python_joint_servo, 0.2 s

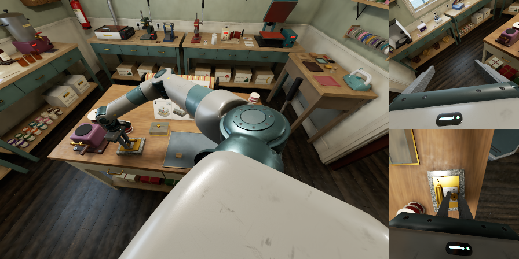R joints 76 31 -103 75 -97 68 -153, 680 -224 72, 0 0 -100, -34 94 0, 22. L joints -23 71 77 142 -96 93 24, 412 507 556, 81 4 -58, -7 -99 -16, 128. Torso joints 930. Base. Head -59 51. Camera 94 -63 769, 32 -54 -78, -86 -51 0
right.servo_j([1.326, 0.534, -1.797, 1.308, -1.696, 1.178, -2.668])
right.gripper.move(0.022)
left.servo_j([-0.409, 1.236, 1.340, 2.484, -1.667, 1.629, 0.416])
left.gripper.move(0.128)
torso.move(0.930)
base.move(0.000, 0.000, 0.000)
head.move(-1.033, 0.892)

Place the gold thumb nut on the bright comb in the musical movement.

right.servo_j([1.319, 0.531, -1.798, 1.301, -1.700, 1.171, -2.669])
right.gripper.move(0.013)
head.move(-1.031, 0.893)
